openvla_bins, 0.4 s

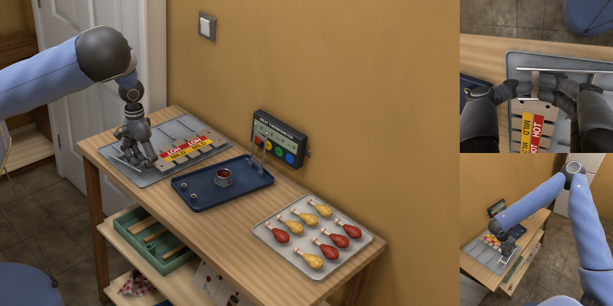R -286 38 1762, 4 86 50, -71 -33 63, 7, tips 0 -17 158, 15 12 159, -15 12 159. Base. Camera 1103, 6 -81 -58

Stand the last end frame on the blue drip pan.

138 108 130 107 114 83 0 128 127 129 128 129 129 128 129 129 128 128 128
